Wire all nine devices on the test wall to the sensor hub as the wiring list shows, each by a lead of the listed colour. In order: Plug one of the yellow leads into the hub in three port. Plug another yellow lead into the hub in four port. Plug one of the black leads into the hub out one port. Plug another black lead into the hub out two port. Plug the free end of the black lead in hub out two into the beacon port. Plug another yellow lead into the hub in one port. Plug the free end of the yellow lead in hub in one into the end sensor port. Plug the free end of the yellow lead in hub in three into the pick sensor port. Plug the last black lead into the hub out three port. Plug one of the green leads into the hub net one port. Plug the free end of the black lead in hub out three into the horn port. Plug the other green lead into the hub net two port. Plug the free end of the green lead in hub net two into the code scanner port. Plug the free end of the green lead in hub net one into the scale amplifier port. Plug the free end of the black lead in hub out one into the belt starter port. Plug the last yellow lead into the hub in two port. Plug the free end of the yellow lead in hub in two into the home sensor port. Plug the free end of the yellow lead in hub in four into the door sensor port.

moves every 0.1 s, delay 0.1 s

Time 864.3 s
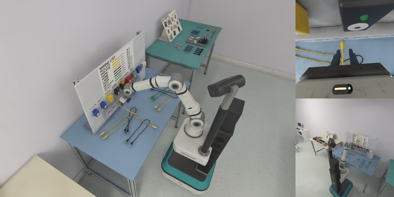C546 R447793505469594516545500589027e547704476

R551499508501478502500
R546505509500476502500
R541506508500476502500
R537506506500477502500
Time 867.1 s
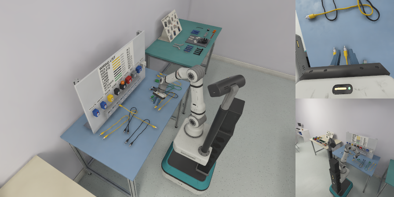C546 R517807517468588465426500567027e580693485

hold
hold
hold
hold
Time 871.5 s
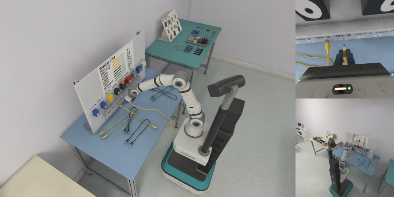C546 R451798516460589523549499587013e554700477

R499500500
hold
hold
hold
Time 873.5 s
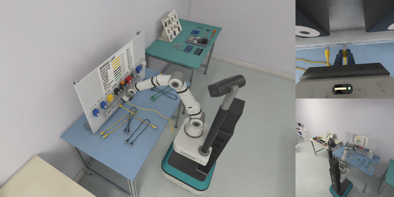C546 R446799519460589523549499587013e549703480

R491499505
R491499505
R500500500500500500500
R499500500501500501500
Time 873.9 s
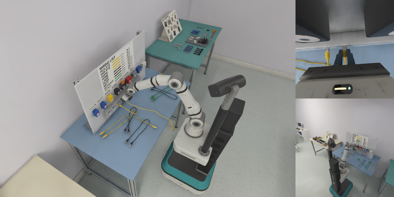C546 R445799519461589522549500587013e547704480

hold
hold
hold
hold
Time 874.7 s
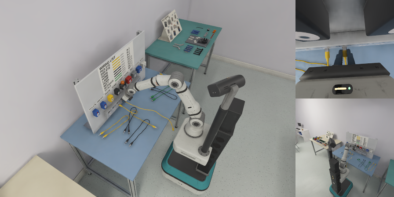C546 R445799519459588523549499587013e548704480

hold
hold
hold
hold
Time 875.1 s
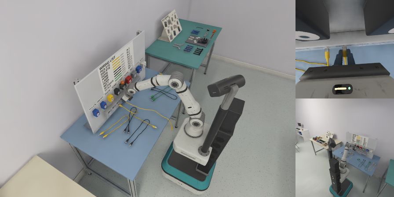C546 R445799519459588523549499587013e548704480

hold
hold
hold
hold
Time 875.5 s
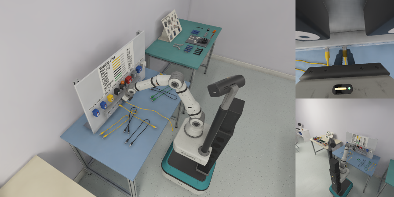C546 R445799519459588523549499587013e548704480

hold
hold
hold
hold
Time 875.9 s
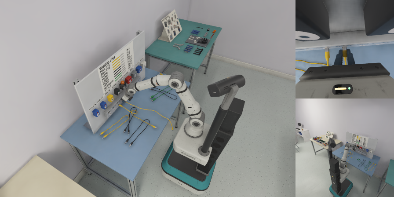C546 R445799519459588523549499587013e548704480

hold
hold
hold
hold
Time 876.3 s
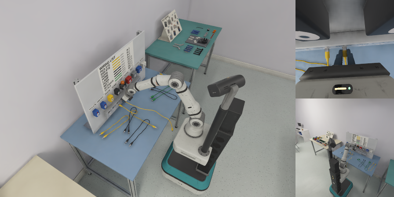C546 R445799519459588523549500587013e548704480

hold
hold
hold
hold
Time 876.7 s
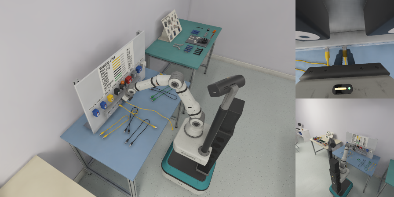C546 R445799519459588523549500587013e548704480

hold
hold
hold
hold
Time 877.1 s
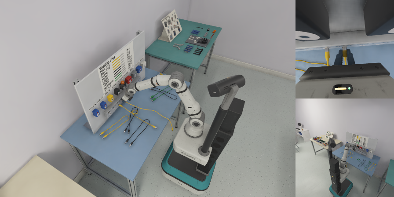C546 R445799519459588523549499587013e548704480

R501499500500500500500
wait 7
R500499500500500500514
hold
hold
hold
hold
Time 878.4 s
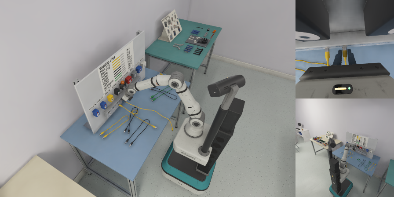C546 R445799520459588523548500588022e548704480

hold
hold
R504494497
R509485492
R512478478500497500500
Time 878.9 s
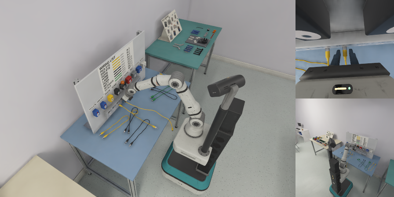C546 R447796518459588523548500588027e550702479

R513479462500492500500
R511487446500484500500
R509497438500476500500
R506504434499470500500
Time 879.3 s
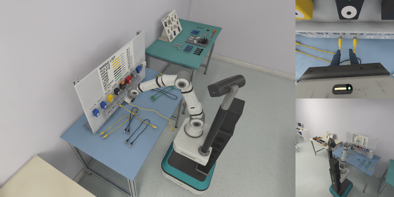C546 R451791499455588515530499595027e559697472

R504508434499466499500
R504508435500464500500
R505508437500463500500
R506508438499463500500
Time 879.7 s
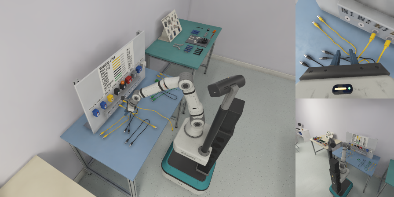C546 R453794477453588496490499599027e561696469

R506508438499463500500
R506509436499463500500
R507509433499464500500
R507512435499468500500
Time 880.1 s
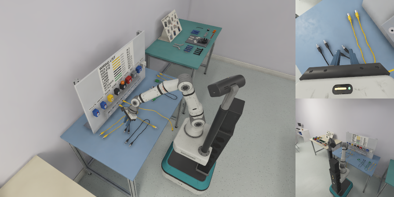C546 R456797452461588474443499582027e559697465

R507517439499472500500
R505521454499480500500
R503523472500488500500
R501518488500495500500
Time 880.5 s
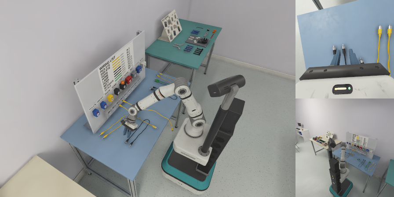C546 R458805430473588462418500558027e551701459

hold
R500502499
hold
hold
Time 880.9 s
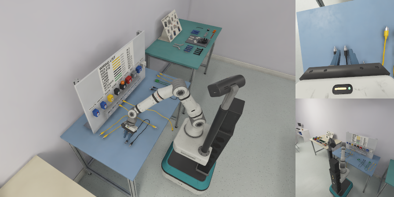C546 R458807428473588462418500557027e550701459

hold
R499509501500499500500
R499519501499498500500
R499524502
R499520502500499500500
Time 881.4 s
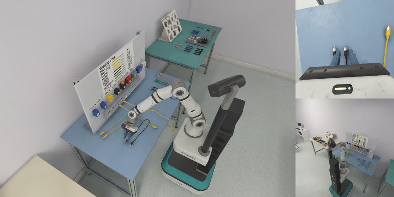C546 R458812429474588460417500555027e546704459

R500514501
R500511500
R500506500
hold
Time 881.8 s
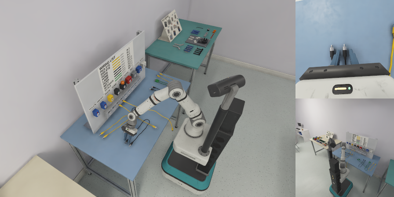C546 R458818429474588461416500555027e544705459

hold
R500500500
hold
hold
R500500500500500500473
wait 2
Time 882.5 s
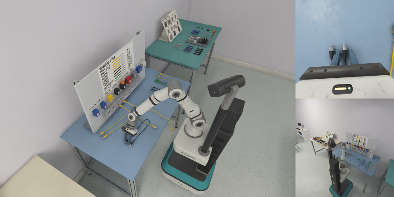C546 R458818429474588461416500555027e544705458

hold
hold
hold
R501494500
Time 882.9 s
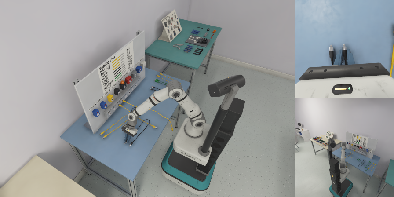C546 R458818429474588461416500555013e543705458

R501484501
R501472510500504500500
R501464524500510500500
R502466540500517499500
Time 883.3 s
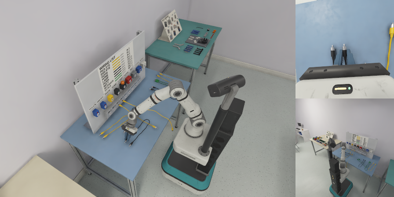C546 R458813430473588461417500556013e547703459

R503474552500522499500
R503483560500526500500
R503488564500529500500
R503490566501532500500
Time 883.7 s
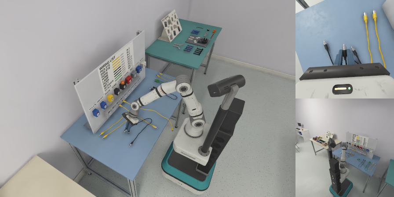C546 R459802449464588469436501577013e557698465

R503491566501533499500
R504491566501534500500
R505491567501534500500
R505491567501534500500
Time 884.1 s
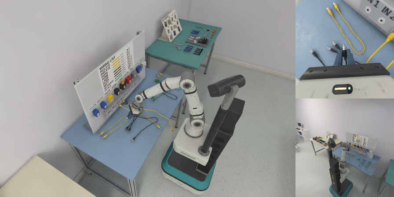C546 R460798476455588488476501597013e564695469

R505491567500533500500
R505492566500531500500
R505492566501529499500
R501496564501525499500
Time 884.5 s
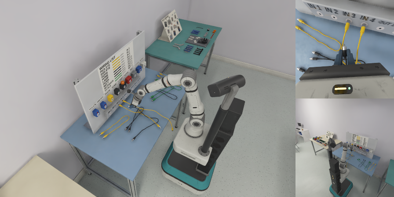C546 R463794505454588510525501597013e566695475

R495504560501520500500
R489512548501514500500
R486516530
R488514514
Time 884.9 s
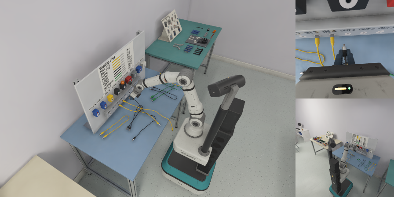C546 R461795525458588521547501588013e560698480

R493508505
hold
R500499500
hold
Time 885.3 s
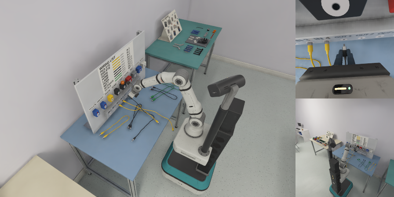C546 R458799529459588523548500588013e556700482

hold
hold
hold
hold
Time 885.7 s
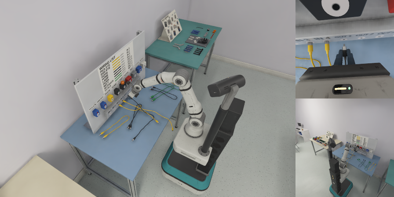C546 R458799529459588523548500588013e556700482

hold
hold
R499500500
R497500501
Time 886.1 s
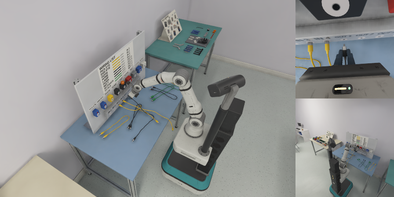C546 R458799529459588523548500588013e556700482

R496500502500501500500
R495500503
R495500503
R495500503
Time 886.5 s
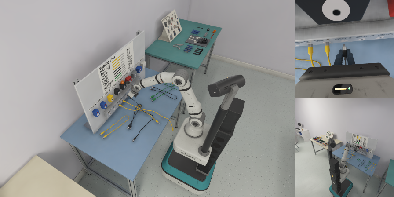C546 R456799530459588523549500587013e554701483

R495500503
R495499503
R495500503
R494499503
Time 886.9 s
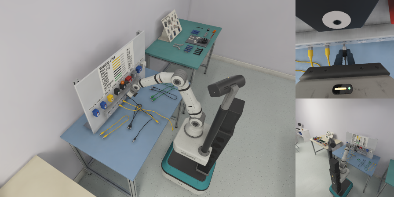C546 R454799531459588523549500587013e553702484

R493499503
R492499504
R492500504
R491500505
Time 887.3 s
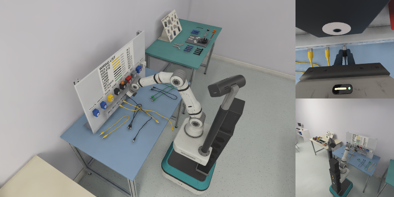C546 R453799532460589523549500587013e551703485

R491500505
R499501500500500500500
R499500500
R499500500501500502500
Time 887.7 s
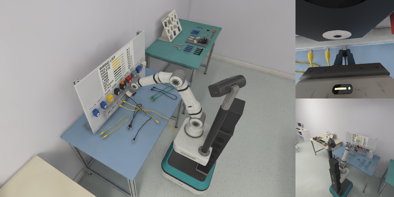C546 R453799532460589522549500587013e551703485

hold
hold
R499500500500500500500
hold
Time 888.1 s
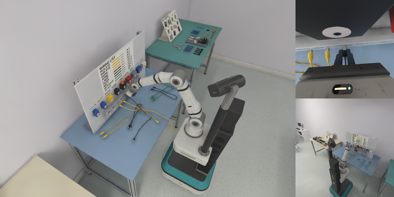C546 R453799532460589523549500587013e551703485

R499499500
R501499499500500501500
hold
hold
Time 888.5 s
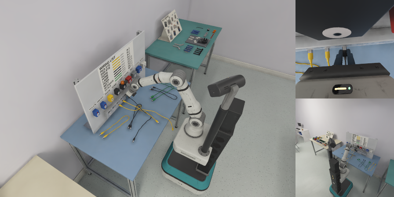C546 R453799532460589523549500587013e552703484

R501499499500499500515
R501499499500499500514
R501499499500500500500
hold
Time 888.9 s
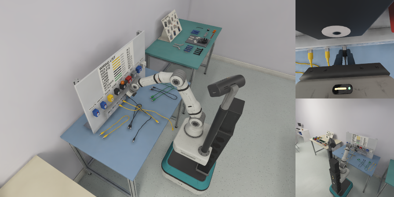C546 R453799532459588523549500587016e552703484

hold
hold
R501498499
R505489495
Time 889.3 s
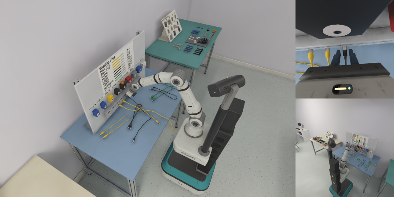C546 R453799532459588523549500587027e552703484

R509481486500498500500
R511479469500490500500
R509484455500480500500
R505494450500472500500
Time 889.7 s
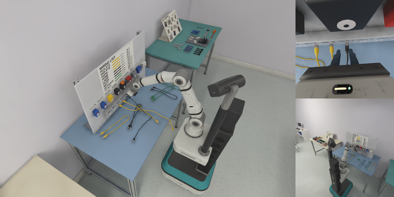C546 R456793526458588521545500589027e557699481

R502501452500468500500
R500507456500466500500
R500507458499464500500
R501508459499463500500
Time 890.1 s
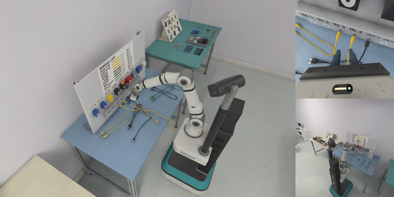C546 R457793505453588500499499600027e562697477

R500507459499462500500
R501507458500462500500
R502507458500462500500
R503508457500462500500
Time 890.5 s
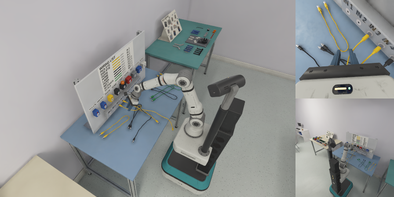C546 R457795491458588479455500589027e559698477

R503510457499462500500
R503514455499463500500
R504519457499467500500
R503522468500477500500
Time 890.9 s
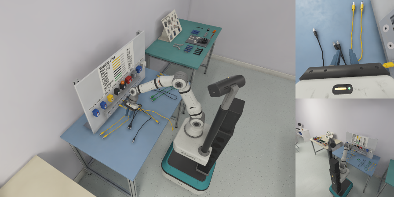C546 R459799473474588461417500555027e552701476

R502521482500487500500
R501514493
hold
R500501500
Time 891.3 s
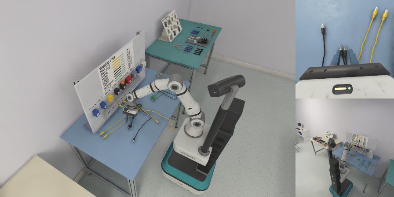C546 R459808464484588456406500535027e546704474

hold
hold
hold
R495503492
